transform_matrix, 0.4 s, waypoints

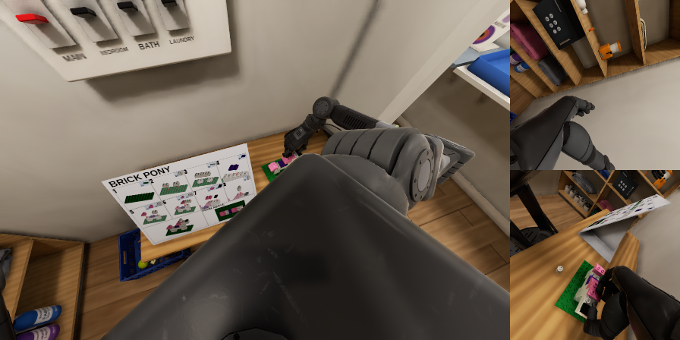R 207 -444 828, -3 -11 -99, 33 94 -11, 16, tips 17 25 106, 17 68 106, 6 43 74, -10 40 66, -21 39 60. L 533 356 1128, 97 -21 14, -25 -88 40, 96, tips 15 12 123, 21 -106 124, 4 -106 125, -13 -107 122, -28 -104 102. Base. Head -44 62. Camera 37 -45 1437, 34 -33 -88, -69 -72 0
right matrix: -0.943 0.332 -0.030 0.207 0.333 0.937 -0.106 -0.444 -0.007 -0.110 -0.994 0.828; gripper: 0.016; thumb: 0.017 0.025 0.106; index: 0.017 0.068 0.106; middle: 0.006 0.043 0.074; ring: -0.010 0.040 0.066; little: -0.021 0.039 0.060
left matrix: -0.036 -0.247 0.968 0.533 0.419 -0.884 -0.210 0.356 0.907 0.398 0.136 1.128; gripper: 0.096; thumb: 0.015 0.012 0.123; index: 0.021 -0.106 0.124; middle: 0.004 -0.106 0.125; ring: -0.013 -0.107 0.122; little: -0.028 -0.104 0.102
base: 0.000 0.000 0.000
head: -0.768 1.081

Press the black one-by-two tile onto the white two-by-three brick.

right matrix: -0.943 0.331 -0.027 0.206 0.332 0.940 -0.078 -0.445 0.000 -0.082 -0.997 0.819; gripper: 0.017; thumb: 0.017 0.024 0.106; index: 0.017 0.071 0.110; middle: 0.005 0.043 0.074; ring: -0.011 0.040 0.066; little: -0.022 0.039 0.060
left matrix: -0.035 -0.246 0.969 0.533 0.419 -0.884 -0.210 0.356 0.907 0.398 0.134 1.128
head: -0.766 1.080
